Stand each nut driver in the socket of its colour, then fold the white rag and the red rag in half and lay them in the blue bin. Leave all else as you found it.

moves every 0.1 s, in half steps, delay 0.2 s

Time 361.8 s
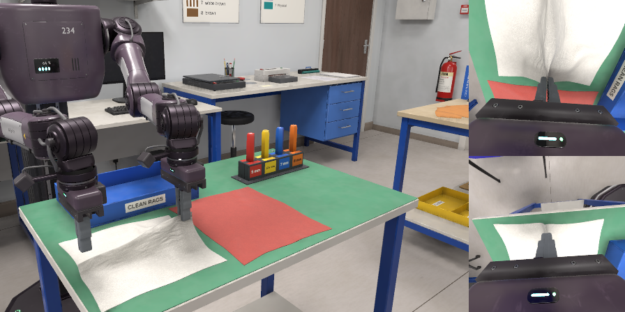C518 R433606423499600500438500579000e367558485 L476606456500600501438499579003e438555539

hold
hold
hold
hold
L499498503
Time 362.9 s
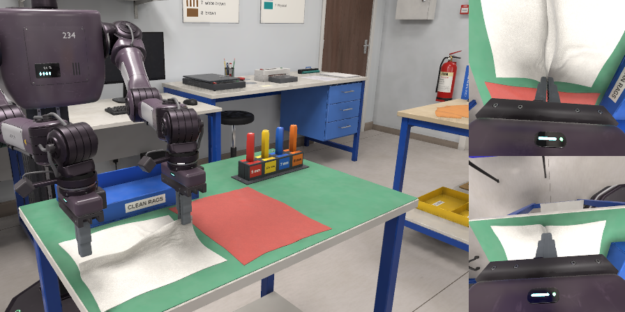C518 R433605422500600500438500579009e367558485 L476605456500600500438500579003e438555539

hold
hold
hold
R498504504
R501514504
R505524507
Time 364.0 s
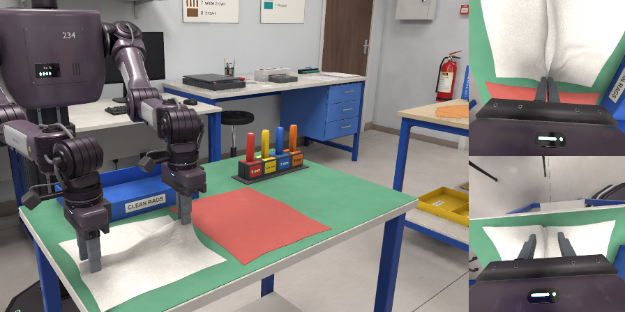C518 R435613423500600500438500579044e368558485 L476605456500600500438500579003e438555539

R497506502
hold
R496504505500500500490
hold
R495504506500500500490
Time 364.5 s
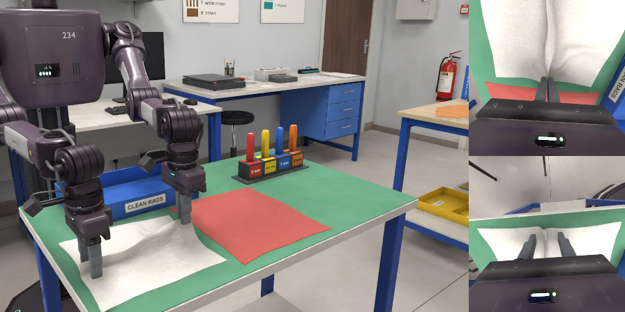C518 R435615423500600500438500579044e368558485 L476605456500600500438500579003e439555539

hold
R495504506500500500490
R496504505500500500490
R496504505500500500490
R496504505500500500490
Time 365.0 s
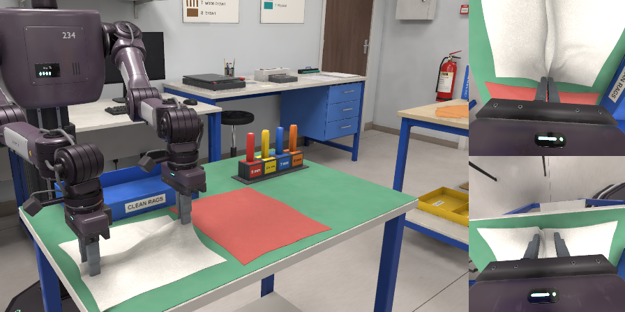C518 R434615424500600500438500579025e367559486 L476605456500600500438500579003e439555539

R495504503502500499490
R493504505502500499492
R495504506500500500495
hold
hold
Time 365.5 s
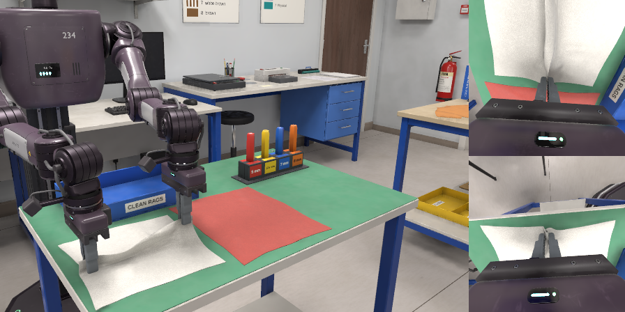C518 R434615424500600500438500579003e367560486 L476605456500600500438500579003e439555539

hold
R495496503
R494486502
R496472498
R498462497
R499464498
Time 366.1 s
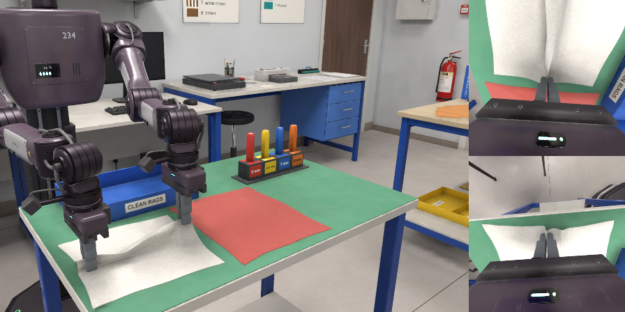C518 R434613424500600500438500579003e367560486 L476605456500600500438500579003e438555539

R500474500
R498486501
hold
hold
hold
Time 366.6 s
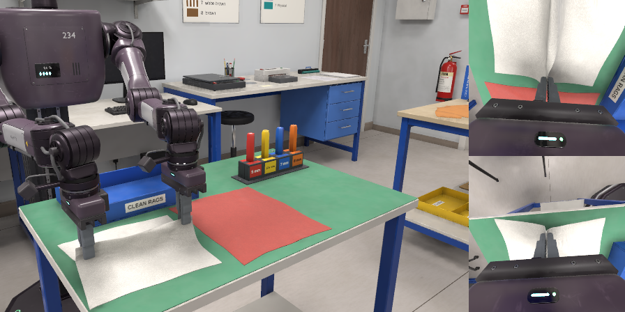C518 R434607423500600500438500579003e367558485 L476605456500600500438500579003e438555539

hold
R498490501e505482494 L498490504e504482495
R498476501e505470494 L499478503e504470495
R498462504e504458495 L499464503e503458493
R498454504e505452497 L498452504e503450493
R498448504e507448495 L496446505e504448495
R498452504e505448494 L498454504e504448495
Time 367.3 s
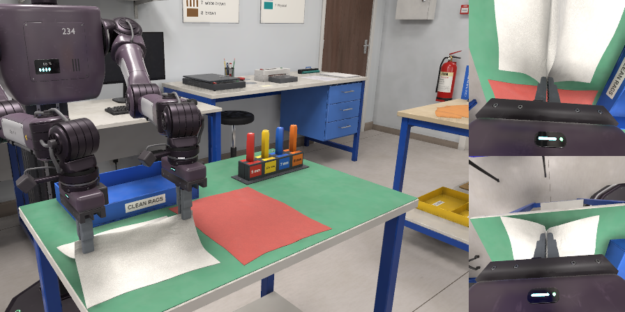C518 R434601423500600500438500579003e367552485 L476599456500600500438500579003e438549539

R497454502e504448495 L499458503e504448495
R497458502e504450495 L499458503e504448495
R498460504e504448495 L498456504e504448495
R498458504e505448494 L498456504e504448495
R497456502e505448494 L498458504e503448493
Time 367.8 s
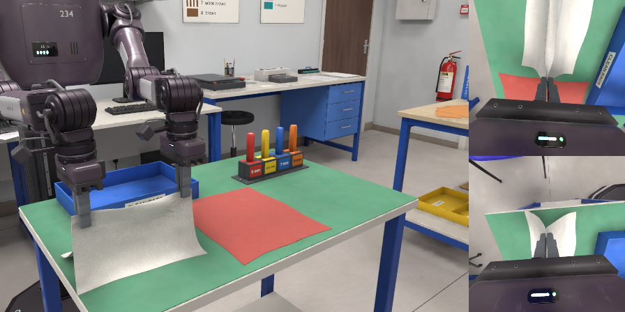C518 R434588423500600500438500579003e367540485 L476587456500600500438500579003e439537539

R498456501e505448494 L498458504e503448493
R499456503e505448494 L498458504e504448495
R498460504e504450495 L498460504e504448495
R498470504e504450495 L499470503e504450495
R498486504e504466495 L498486504e504466495
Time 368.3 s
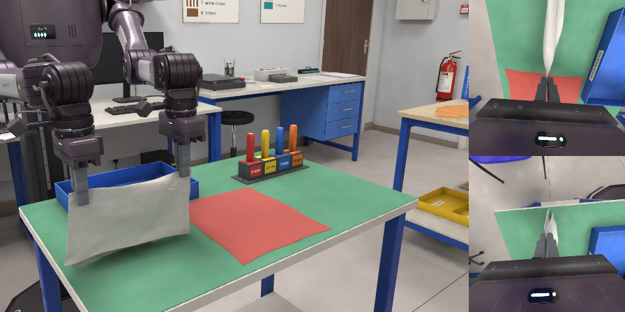C518 R434577423500600500438500579003e367529485 L476575456500600500438500579003e438525539

hold
hold
R498496501
hold
hold
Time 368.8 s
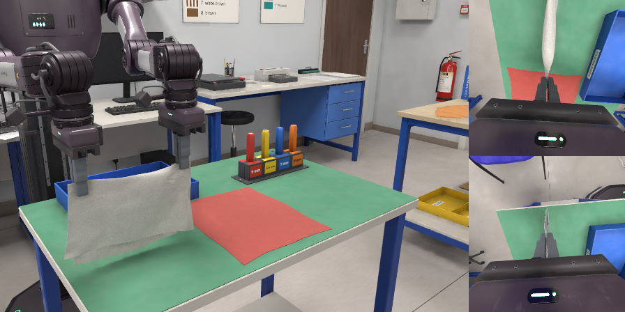C518 R434575423500600500438500579003e367526485 L476573456500600500438500579003e438522539

hold
hold
hold
hold
hold
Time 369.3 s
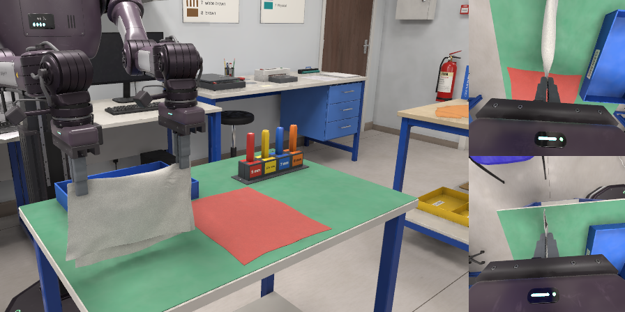C518 R434574423500600500438500579003e367526485 L476573456500600500438500579003e438522539

hold
hold
hold
hold
hold
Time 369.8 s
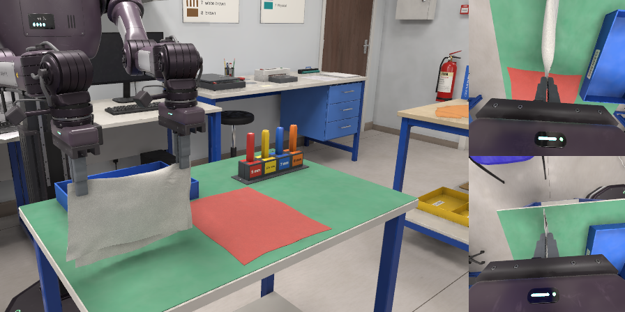C518 R434574423500600500438500579003e367526485 L476573456500600500438500579003e438522539

hold
hold
hold
hold
hold
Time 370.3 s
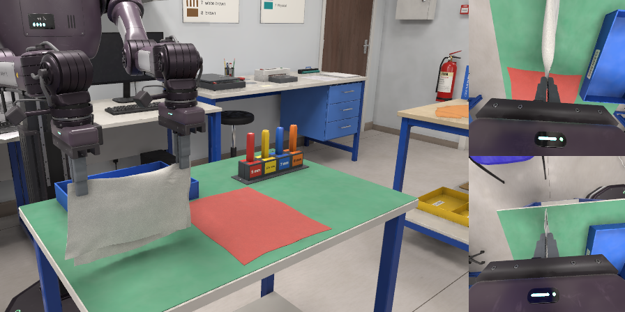C518 R434574423500600500438500579003e367526485 L476573456500600500438500579003e438522539

hold
hold
hold
hold
hold
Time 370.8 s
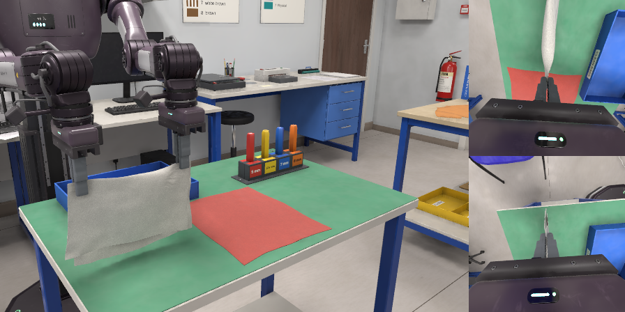C518 R434574423500600500438500579003e367526485 L476573456500600500438500579003e438522539

hold
hold
hold
hold
hold
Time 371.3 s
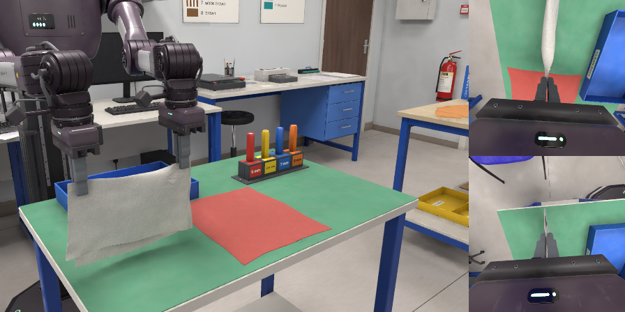C518 R434574423500600500438500579003e367526485 L476573456500600500438500579003e438522539

hold
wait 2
R495498521496500498500 L496498522496500498500
R491498540495500496500 L492500542494500495500
R486500565491500494500 L489502566491500494500
R485498581489500491500 L488502581489500491500
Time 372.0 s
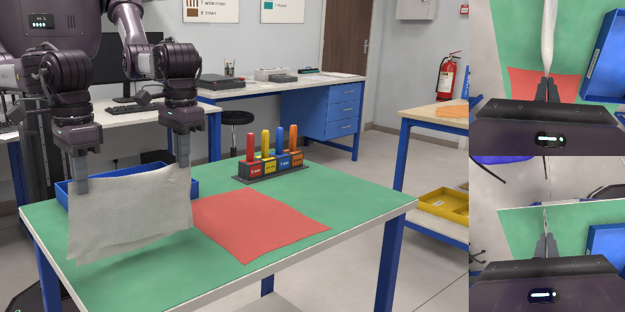C518 R433575426501600498438502579003e365531489 L475573459502600498438503579003e437529544

R484502593488500489500 L484506593488500489500
R483502599485500489500 L483504599485500489500
R481504600485500489500 L482504602485500489500
R481502600485500489500 L482506602487500487500
R480504598488502489500 L483508599488500489500
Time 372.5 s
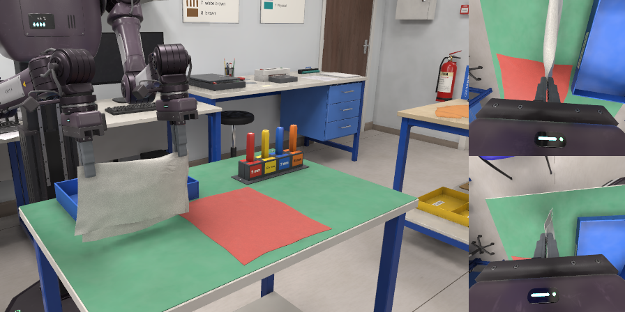C518 R429575451512598485439519577003e349549506 L471574485512598484440520577003e427551570

R479510594489500491500 L479510594489500491500
R475520585490500492500 L474520583490500492500
R469530572494500495500 L469532572494500495500
R463540559 L464540561
R460546551 L461544553
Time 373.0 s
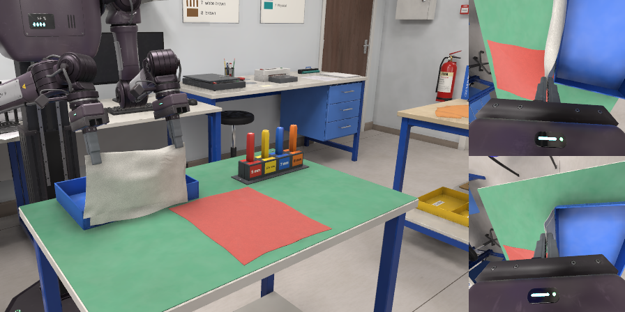C518 R423579476520595474442533575003e328555511 L465579509520595474442533575003e414557599

R460548551 L459548550
R460548551 L459548550
R461546549 L461546549
R461544546501500502500 L462546548501500502500
R465542541504500502500 L466544543502500503500
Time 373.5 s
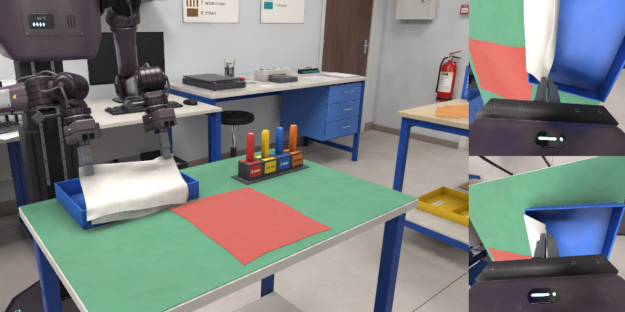C518 R412592490520595474442533575003e312554511 L455592523520595475442532575003e410553620

R472542536507500503500 L472542536505500504500
R474540532506500505500 L474540532506500505500
R475538531506500505500 L475538531506500505500
R476534529506500505500 L476534529506500505500e489492515
R478530527 L479530526e491492516
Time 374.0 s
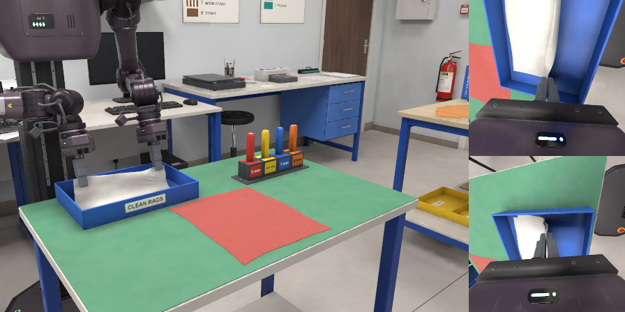C518 R404604500516596479441527576003e305553512 L447604533516596479441527576003e407549630

R483524524503500501500 L480524524503500501500e496490519
R484522518 L483520521e502490518
R486516515 L487516516e503492515
R491512511 L492512510e504494509
R496506508 L495506506e503498505
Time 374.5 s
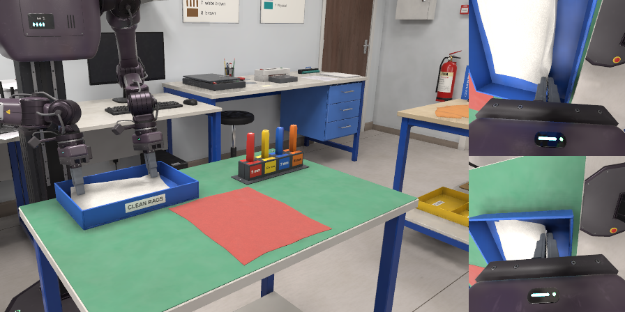C518 R400611506515597481441524577003e301552512 L442611539515597481440524576003e407546635

Le499500503
R498498501
hold
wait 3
L499498498
hold
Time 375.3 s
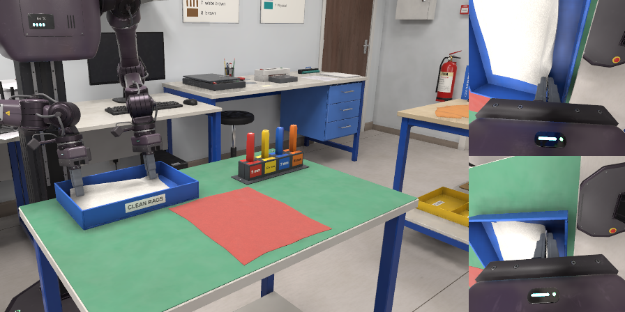C518 R399612506515597481441524577003e301552512 L442612539515597481440524576003e407546636

hold
R498500501500500500518 L498500501500500500518
hold
hold
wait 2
R498498501
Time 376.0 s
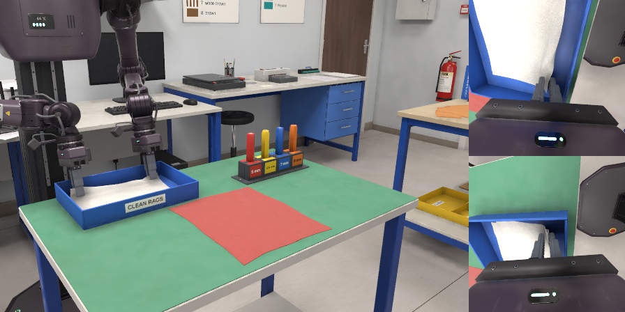C518 R399612506515597481441524577021e301552512 L442612539515597481440524576021e407546635

L498498501
R497490502 L497490502
R496480505 L496478505
R496464505 L496460505
R497450502497500499500 L498446501499500498500
R508436490495500496500 L510434486495500496500
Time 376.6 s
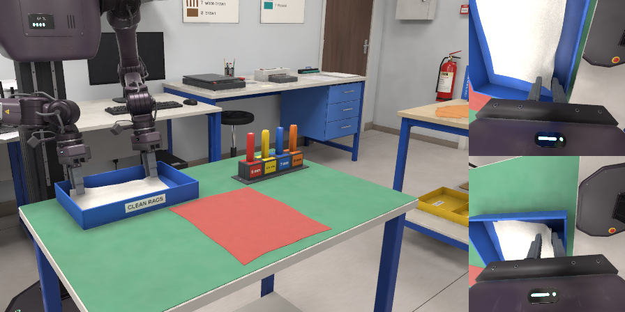C518 R399609507515597481441524577021e300552512 L441608540515597481440524576021e407545636

R522428473494500495503 L524424467492500496503
R536430454492498491500 L537422448492500496500
R546436440491498487511 L546428437494502495511
R552454428493496476500 L551438426499502498500
R557474420495492467521 L552448421502502503509
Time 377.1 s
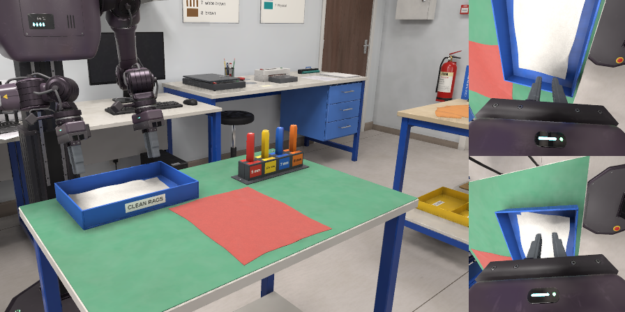C518 R405591500520595476442532575021e305552510 L448589531518595476441530575025e407551626

R557490413494492463500e518516580 L550454417505502507500
R556496408494492463505e540516591 L552456416508502509505
R553492411491494477500e557512541 L553458415507502507500
R553482415488498493500e565506470 L555458414506502505500
R554466420486502515500e574498413 L555458414505502504500
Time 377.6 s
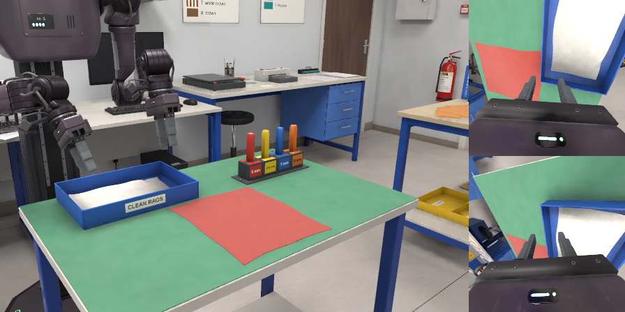C518 R420586476548584474449551569046e314556526 L462576508513597480442524578045e416556589

R550456425487506531500 L554458412502500503500
R544446426496506534500 L555458414502498503500
R539440430508506533500 L555456417504498502500
R536436436521506531500 L551454422511498505500
R533434439531506527500 L547454427516496509500
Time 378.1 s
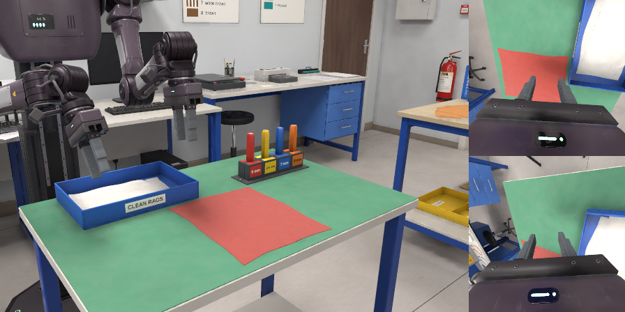C518 R434575453530589467441545567046e341551504 L478565483508598485441517579045e432545561

R531438443534504525500 L534460443517496510500
R528440445533504523500 L520470462516496509500
R521448457525504519500 L509480482511496505500
R514460471516502513500
R505476487510502508500
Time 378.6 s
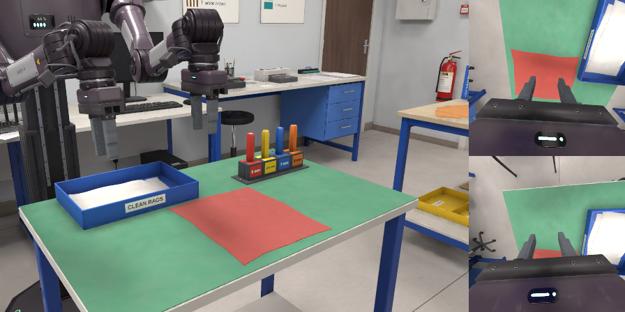C518 R444559436505600494437508577046e372527491 L488555467500600500438500578045e443525543

R501490497
hold
hold
hold
hold
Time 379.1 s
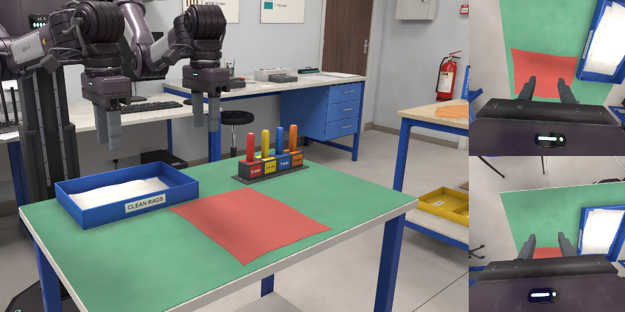C518 R445555434500600501438499578046e375520488 L488555467500600500437500578045e443525543

hold
R494498502
hold
hold
hold
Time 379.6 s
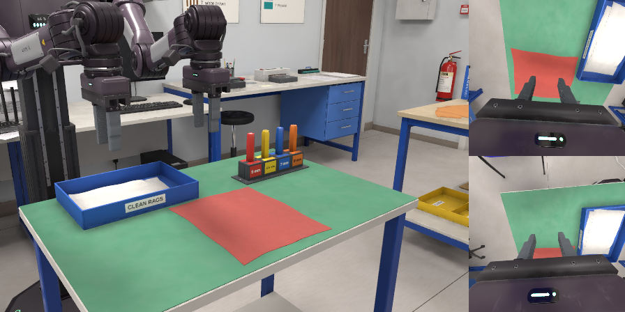C518 R445555433500600500438499578046e375520488 L488555467500600500437500578045e443525543

B500504500
B500514500
L499498506 B500526500
B500537500
B499547500
B499553500
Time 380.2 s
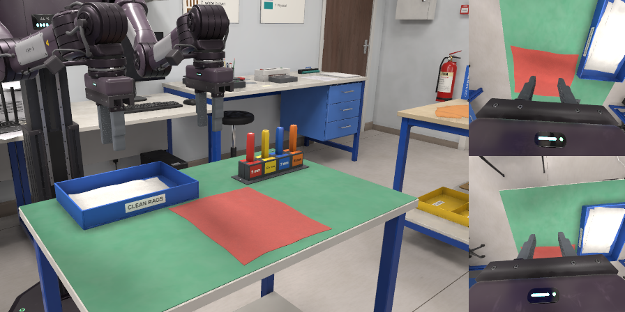C518 R450555437500600501438499578046e383520494 L493555471501600500438500578045e451525549

B500556499
B500556499
B500553499
B499547500
B499539500
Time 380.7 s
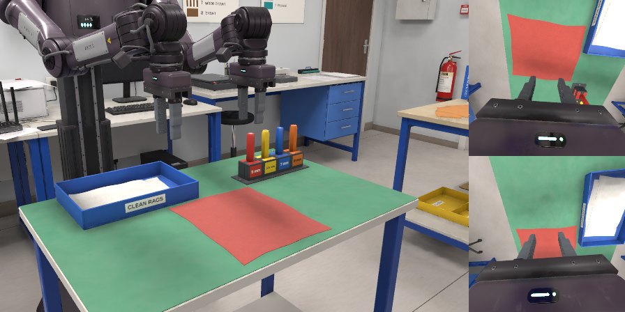C518 R475555456500600500438499578046e406520513 L517555490500600500438500578045e475525568

B500529500
B500518500
B500507500
hold
hold
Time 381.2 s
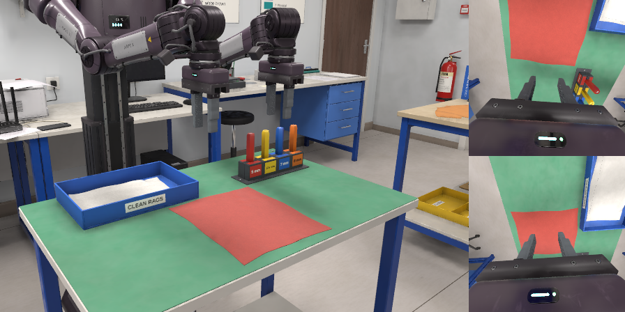C518 R488555467500600500438500578046e417520522 L531555501500600500438500578045e486525577

hold
hold
hold
hold
hold
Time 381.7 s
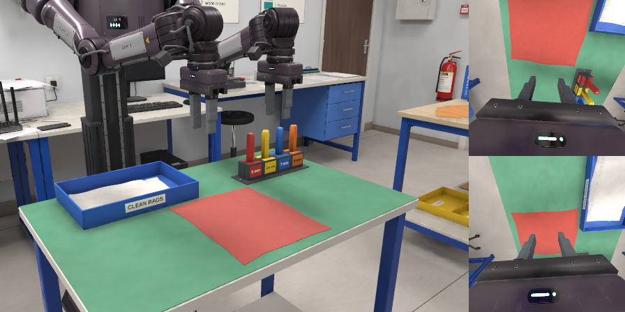C518 R487555466500600501438499578046e417520521 L530555500500600500438500578045e486525576

hold
hold
hold
R497506502e504498495 L498506504e504500495
R498518504e504510495 L498518504e504512495
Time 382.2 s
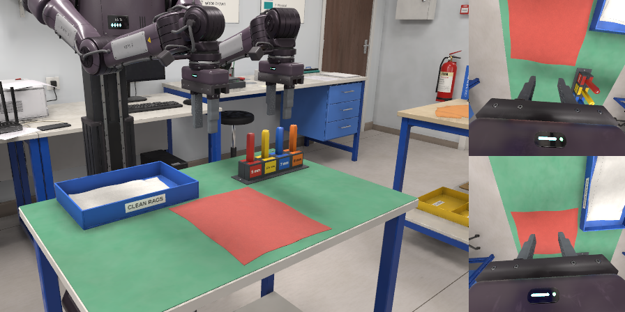C518 R487555466500600501438499578046e417520522 L530555500500600500438500578045e486525576

R498528504e504522495 L497530502e504522495
R497538502e502530496 L498538501e504530495
R496548501e502534496 L498548501e503536498
R497550502e502534496 L497550502e503536498
R497544502e502532496 L498542504e503534498
